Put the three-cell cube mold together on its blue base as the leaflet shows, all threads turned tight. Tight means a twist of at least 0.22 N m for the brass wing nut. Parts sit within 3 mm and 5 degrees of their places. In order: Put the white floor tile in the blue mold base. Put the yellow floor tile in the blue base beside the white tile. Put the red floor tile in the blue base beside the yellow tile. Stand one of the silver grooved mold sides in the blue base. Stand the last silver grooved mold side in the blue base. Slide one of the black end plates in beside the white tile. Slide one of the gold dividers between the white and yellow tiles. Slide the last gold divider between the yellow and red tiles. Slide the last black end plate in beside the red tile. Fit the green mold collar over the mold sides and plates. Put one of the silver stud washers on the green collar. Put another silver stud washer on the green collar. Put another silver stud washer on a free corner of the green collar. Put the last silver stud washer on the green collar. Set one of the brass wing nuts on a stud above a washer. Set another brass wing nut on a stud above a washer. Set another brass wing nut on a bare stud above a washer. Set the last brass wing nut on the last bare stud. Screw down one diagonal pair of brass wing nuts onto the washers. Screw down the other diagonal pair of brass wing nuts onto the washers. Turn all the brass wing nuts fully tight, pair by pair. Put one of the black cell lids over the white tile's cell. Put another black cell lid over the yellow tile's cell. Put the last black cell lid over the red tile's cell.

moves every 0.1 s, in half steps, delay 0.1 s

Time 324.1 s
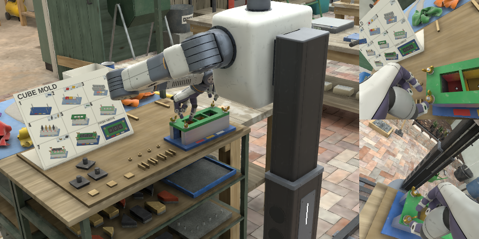C525 R521682699500600500551500414011t515528624i515566626m506543574r490541566l479539559e584627712 L493682649500600500591500459011t515472624i516435625m507456574r490460566l479461560e442631602

R500536502500512502500 L498532502e493484505
R500534500 L500532500500504500500e500502500
R500522500 L500522498e502508498
L500510498
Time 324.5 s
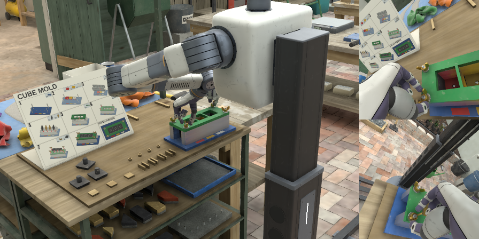C525 R521688699500600500546500411011t515528624i515565626m506543574r490541566l479539559e585630711 L493688649500600499589500455011t515472624i516435626m507456574r490460566l479461560e441628603

hold
R500500500
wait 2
R500500500500540500500t500505500i500495500 L500500502500538500500t500495500i500504500
R500500500500576500500t501509498i501489497m500500499 L500500502500574498500t501490497i501510497m500500499r500500499l500500499e457442471
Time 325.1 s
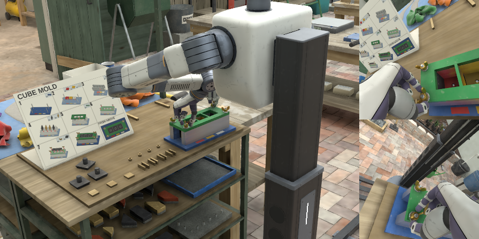C525 R521689699499600500546500411011t515528624i515565626m506543574r490541566l479539559e585630711 L493689649500600500589500455011t515472624i516435626m507456574r490460566l479461560e441628603

R502500500500586500500t500504500i500496499m500500501 L498498500500586500500t500496500i500503500m500500501r500500501l500499500
R500498500500576500500t501509497i502488496m500500499r500500499l500500499 L500498498500576500500t500491497i501509497m500500499r500500499l500500499
R498498500500568500500t504516495i503482494m500500497r500500497l501500497 L502498498500570498500t499484495i503517494m500500497r500500497l501500497e464446462
R498500502500566502500t505517494i502481493 L502500500500566498500t499478492i505524491l501500497
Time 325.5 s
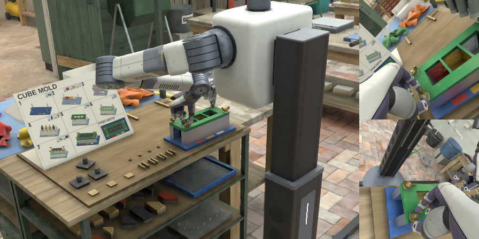C525 R521689699500600500497500400005t511532624i516561625m506543574r490541565l479539559e597631710 L492689649499600499556500417006t519467624i515437626m507456574r490460566l479461559e433618597

R498498504500566502500t506514496i502484494m500500497r500500497l501501497e561490495 L502498502500566498500t499482493i504521492m500500497r500500497e474446465
R500500504500566502500t503508498i501490497m500500497r500500497l501500498 L504498502500566498500t498488496i501515495m500500497r500500497l500500498
R498500504500566502500t504503500i501494499m500500497l500500498 L506500503500568498500t498487496i499516494m500500497l500500498e483446476
R500500502500566502500m500500497r500501498l500501498 L504500500500566498500t497489496i501514495m500500497r500500497l500500498
